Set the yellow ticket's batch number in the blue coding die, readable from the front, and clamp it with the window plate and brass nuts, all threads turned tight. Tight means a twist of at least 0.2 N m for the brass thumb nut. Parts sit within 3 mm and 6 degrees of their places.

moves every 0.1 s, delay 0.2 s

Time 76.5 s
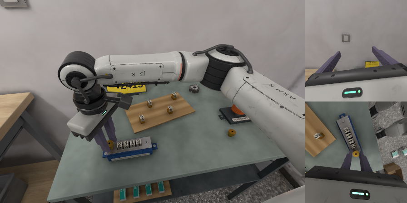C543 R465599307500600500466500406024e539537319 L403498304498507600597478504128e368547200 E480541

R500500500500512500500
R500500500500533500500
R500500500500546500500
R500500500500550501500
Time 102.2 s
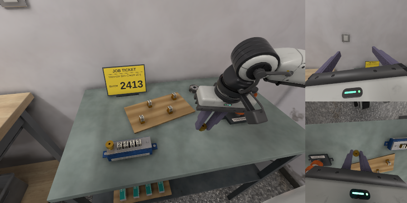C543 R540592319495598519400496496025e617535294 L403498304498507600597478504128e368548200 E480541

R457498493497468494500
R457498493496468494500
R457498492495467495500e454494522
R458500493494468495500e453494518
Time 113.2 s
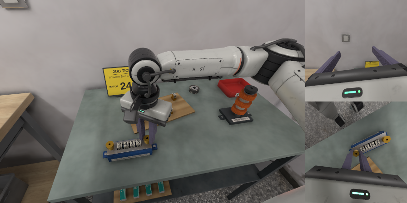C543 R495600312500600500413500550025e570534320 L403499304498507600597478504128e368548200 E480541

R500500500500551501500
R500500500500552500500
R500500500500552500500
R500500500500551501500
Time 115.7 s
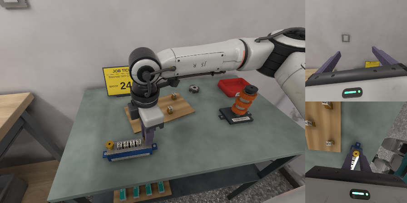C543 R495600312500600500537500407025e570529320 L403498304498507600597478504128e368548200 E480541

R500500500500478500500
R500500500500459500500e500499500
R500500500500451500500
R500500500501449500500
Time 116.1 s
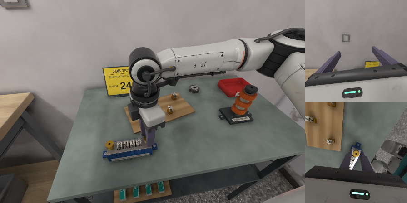C543 R495600312500600500544500410033e570529320 L403498304498507600597478504128e368548200 E480541

R500500500501449500500
R500500500500449500500
R500501500500449500500
R500500500500449500500
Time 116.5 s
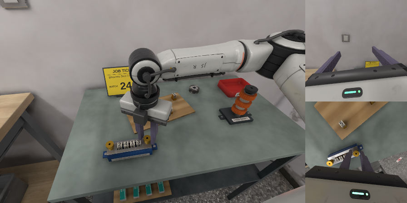C543 R495600312500600500596500473033e570530320 L403498304498507600597478504128e368548200 E480541

R500500500500448500500
R500500500500448500500e501501500
R500500500500449500500
R500500500501449500500
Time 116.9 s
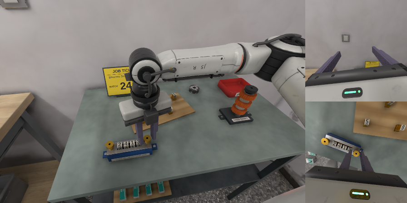C543 R495600312500600500587500549033e570532320 L403498304498507600597478504128e368548200 E480541

R500500500501449500500
R500500500500449499500
R500500500500449499500e498498500
R500500500500449500500
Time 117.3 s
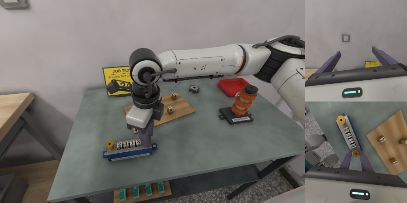C543 R495600312500600500527500596033e570533320 L403498304498507600597478504128e368548200 E480541

R500500500500449500500
R500500500500448500500
R500500500500448500500
R500500500500449500500
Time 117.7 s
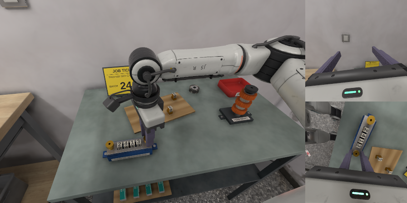C543 R495600312500600500451500587033e570533320 L403498304498507600597478504128e368548200 E480541

R500500500500449500500
R500500500500449499500
R500500500500449499500e498498500
R500500500500449500500
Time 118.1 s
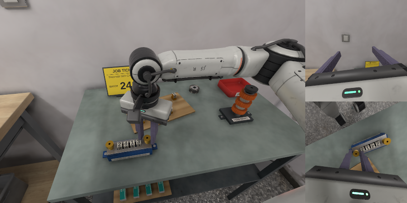C543 R495600312500600500404500527033e570535320 L403498304498507600597478504128e368548200 E480541

R500500500500449500500
R500500500501449500500
R500500500501449500500
R500500500500452500500
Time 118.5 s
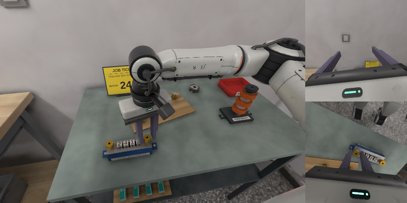C543 R495599312500600500413500451033e570534320 L403497304498507600597478504128e367547201 E480541

R500500500500470500500
R500500500500490500500
hold
hold
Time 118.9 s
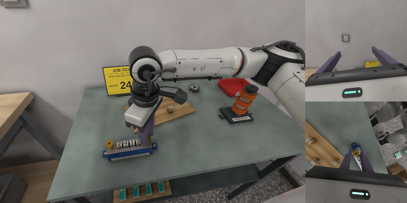C543 R495599312500600500460500408033e570535320 L403497304498507600597478504128e367547201 E480541

R500500500500500500467
hold
hold
hold
hold
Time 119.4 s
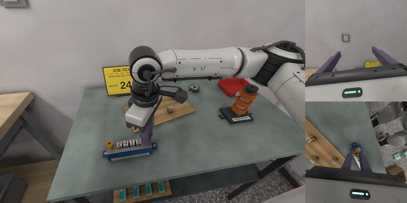C543 R495599312500600500461500408025e570535320 L403497304498507600597478504128e368547201 E480541

hold
R500500500500512500500
R500500500500533500500e499495500
R500500500500547500500
R500500500500550500500
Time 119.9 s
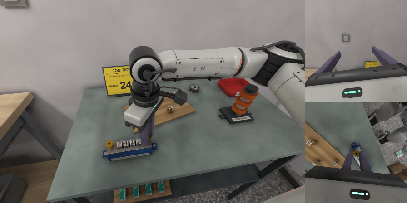C543 R495599312500600500448500414025e570536320 L403498304498507600597478504128e367547201 E480541

R500500500500551500500
R500500500500552500500
R500500500500551500500
R500500500500551500500e502497500
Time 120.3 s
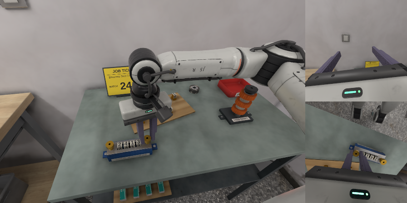C543 R495600312500600500403500475025e570535320 L403498304498507600597478504128e368548200 E480541

R500500500500552501500
R500500500500551501500
R500500500500551501500
R500500500500551501500e502495499
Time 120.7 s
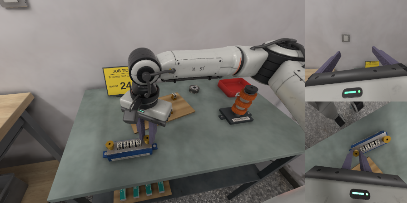C543 R495600312500600500409500542025e569534320 L403498304498507600597478504128e368548200 E480541

R500500500500551501500 Le500500500
R500500500500552501500
R500500500500552501500
R500500500500551500500
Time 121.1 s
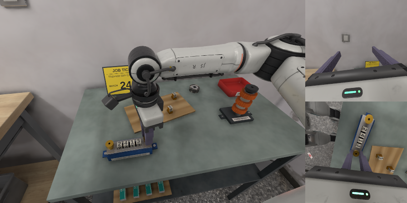C543 R495599312500600500474500597025e570532320 L403498304498507600597478504128e368548200 E480541

R500500500500551500500
R500500500500551500500
R500500500500551500500
R500500500500552500500
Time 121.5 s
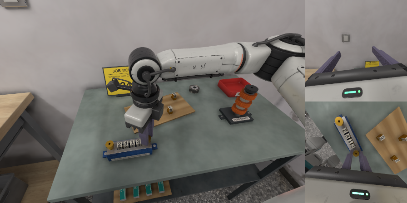C543 R495599312500600500550500586025e570532320 L403498304498507600597478504128e368547200 E480541

R500500500500552500500
R500500500500551501500
R500500500500551501500e502494499
R500500500500551500500
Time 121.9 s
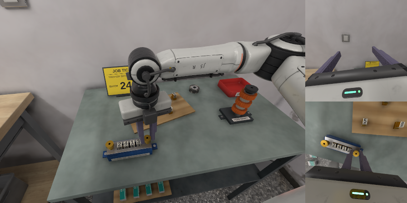C543 R495600312500600500594500534025e569531320 L403498304498507600597478504128e368547200 E480541

R500500500500551500500
R500500500500551501500
R500500500500552501500
R500500500500552501500
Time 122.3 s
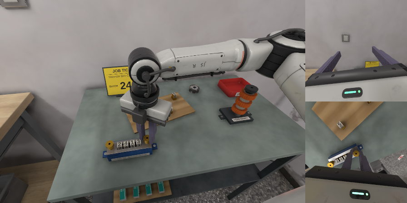C543 R495600312500600500586500450025e569529320 L403498304498507600597478504128e368547200 E480541

R500500500500539500500
R500500500500518500500
R500500500500505500500
hold
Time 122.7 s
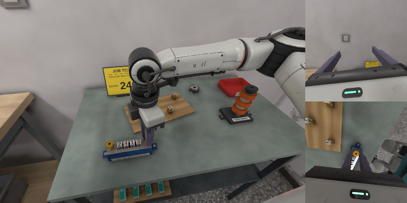C543 R495600312500600500539500408025e570529320 L403498304498507600597478504128e368547200 E480541

hold
R500500500500500500510
R500500500500500500508
hold
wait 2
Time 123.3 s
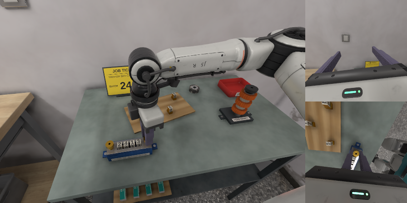C543 R495600312500600500537500407028e570529320 L403498304498507600597478504128e368547200 E480541

hold
R500500500500488500500
R500500500500467500500
R500500500500453500500e501500500
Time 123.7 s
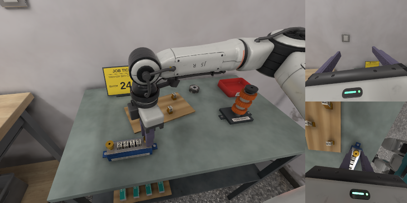C543 R495600312500600500539500408033e570529320 L403498304498507600597478504128e368547200 E480541

R500500500500449500500
R500500500500449500500
R500500500500449500500
R500501500500449500500
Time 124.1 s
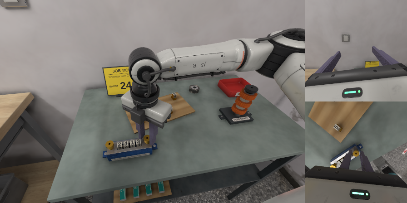C543 R495600312500600500589500455033e570529320 L403498304498507600597478504128e368547200 E480541

R500501500501449500500
R500500500501449500500
R500499500500449500500e501500500
R500500500500449500500
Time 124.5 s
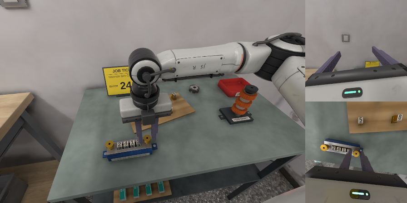C543 R495600312500600500595500531033e570531320 L403498304498507600597478504128e368547200 E480541

R500500500500449500500
R500500500500448500500
R500500501500448500500
R500500500500449500500
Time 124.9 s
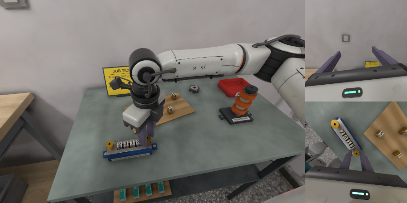C543 R495600312500600500545500589033e570532320 L403498304498507600597478504128e368547200 E480541

R500500500500449500500e500500500
R500500500500449499500
R500500500501449500500
R500500500500449500500
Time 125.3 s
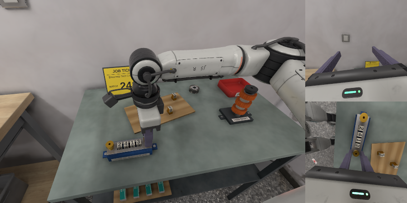C543 R495600312500600500469500595033e570534320 L403498304498507600597478504128e368548200 E480541

R500500500500449500500
R500500500500449500500
R500500500500448499500e498498500
R500500500501448499500
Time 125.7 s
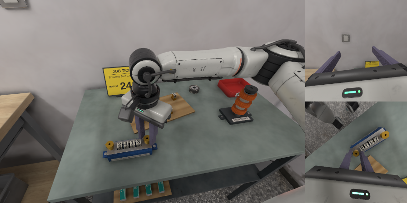C543 R495600312500600500411500545033e570535320 L403498304498507600597478504128e368548200 E480541

R500500500500449500500
R500500500500449500500
R500500500500449500500
R500500499500449500500
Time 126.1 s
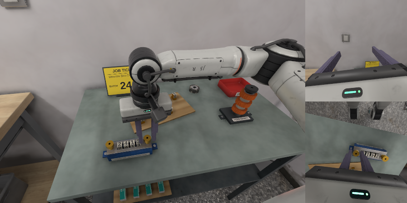C543 R495599312500600500402500478033e570534320 L403498304498507600597478504128e368547200 E480541

R500500500500449500500
R500500500501460500500e499498500
R500500500501481500500
hold
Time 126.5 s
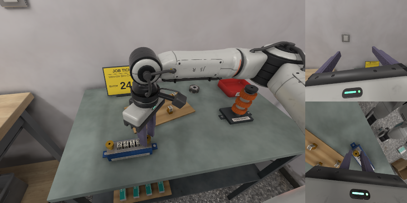C543 R495600312500600500453500412033e570536320 L403498304498507600597478504128e368547200 E480541

hold
hold
R500500500500500500467
hold
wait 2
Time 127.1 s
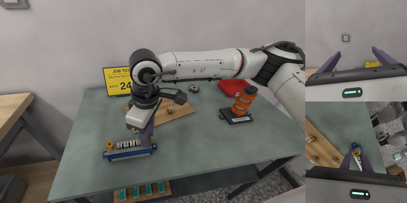C543 R495600312500600500461500408033e570536320 L403498304498507600597478504128e368548199 E480541

hold
hold
R500500500499512500500
R500500500499533500500
R500500500500547500500
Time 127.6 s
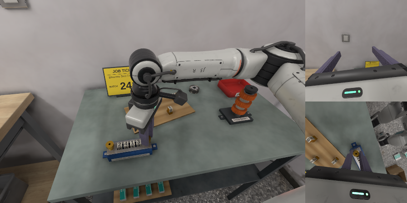C543 R495600312500600500461500408025e570536320 L403498304498507600597478504128e368548199 E480541

R500500500500551500500
R500500500500551500500
R500500500500551501500e502497500
R500500500500551501500 Le500501502
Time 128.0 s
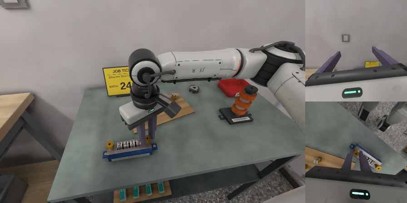C543 R495600312500600500420500440025e569536320 L403498304498507600597478504128e368548199 E480541

R500500500499551501500e501496499
R500500500499551501500
R500500500500552501500
R500500500500552500500
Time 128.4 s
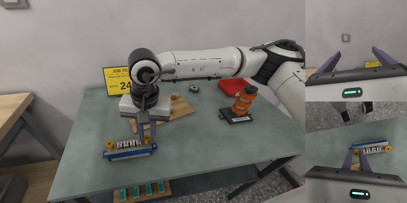C543 R495599312500600500403500523025e569534320 L403498305498507600597478504128e368547200 E480541

R500500500500551500500
R500500500500551500500
R500500500500551500500
R500500500500551501500
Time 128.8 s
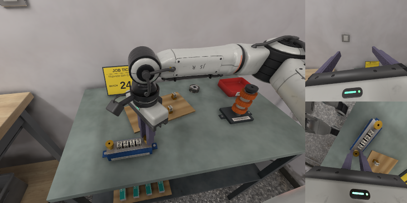C543 R495599312500600500440500580025e569533320 L403497304498507600597478504128e367547201 E480541

R500500500500551501500
R500500500500551500500e500495500
R500500500500552500500
R500500500500552500500
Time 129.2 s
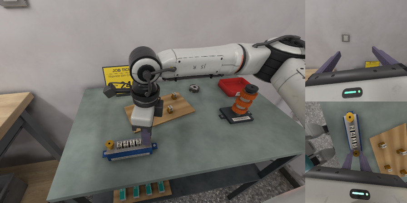C543 R495599312500600500523500597025e570532320 L403497304498507600597478504128e367547201 E480541

R500500500500551500500
R500500500500551500500
R500500500500551500500e500496500
R500500500500551500500
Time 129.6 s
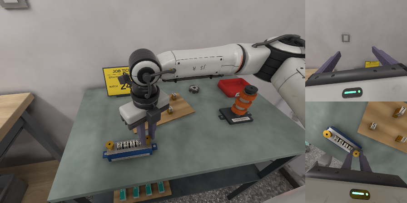C543 R495600312500600500585500552025e570532320 L403498304498507600597478504128e368548200 E480541

R500500500500552501500
R500500500500552501500
R500500500500551501500e501495499
R500500500500551501500
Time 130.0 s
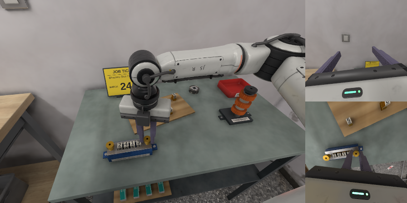C543 R495601312500600500597500477025e570531320 L403499304498507600597478504128e368548199 E480541

R500500500500551501500
R500500500500540500500
R500500500500519500500
hold
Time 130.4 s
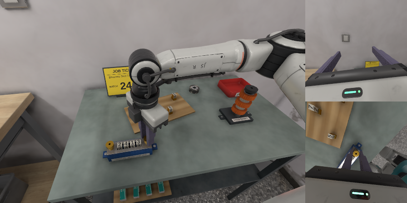C543 R495600312500600500561500420025e570529320 L403498304498507600597478504128e368548200 E480541

hold
R500500500500500500510
R500500500500500500508
hold
hold
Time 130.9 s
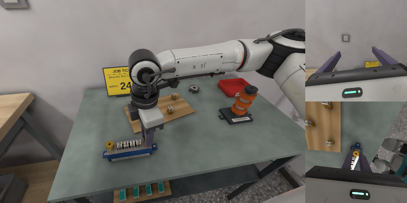C543 R495600312500600500537500407025e569529320 L403498304498507600597478504128e368548200 E480541

hold
hold
R500500500500496500500
R500500500500478500500
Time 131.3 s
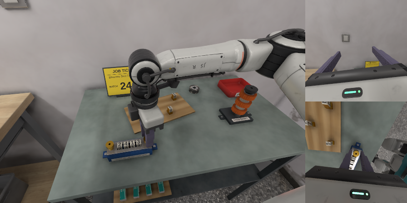C543 R495600312500600500537500407033e569529320 L403498304498507600597478504128e368548200 E480541

R500500500500459500500
R500500500500451500500
R500501500500449500500e502501500
R500500500500448500500
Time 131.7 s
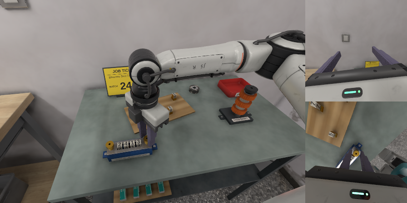C543 R495600312500600500572500431033e570530320 L403498304498507600597478504128e368548200 E480541

R500500500500449500500
R500500500500449500500
R500500500501449500500
R500500500501449500500
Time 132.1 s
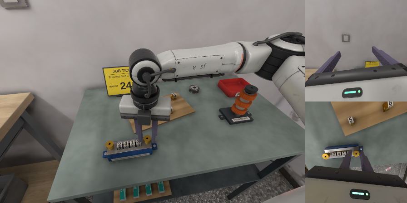C543 R495600312500600500600500502033e570531320 L403498304498507600597478504128e368548200 E480541

R500500500500448500500e501501500
R500500500500448500500
R500500500500449500500
R500500500500449500500
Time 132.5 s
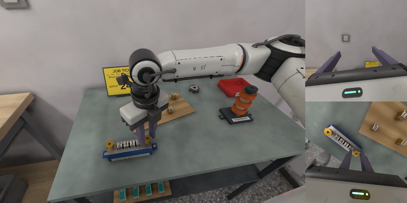C543 R495600312500600500569500573033e570532320 L403498304498507600597478504128e368548200 E480541

R500500501500449500500
R500500500500449499500e498498500
R500500500501449500500
R500500500501449500500
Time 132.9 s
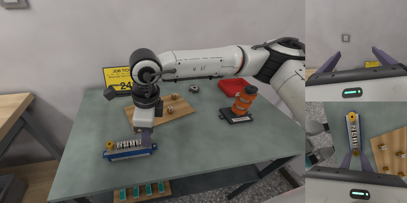C543 R495600312500600500498500600033e570533320 L403498304498507600597478504128e368547200 E480541

R500500500500449500500
R500500500500449499500
R500500500500449499500
R500500500500448500500
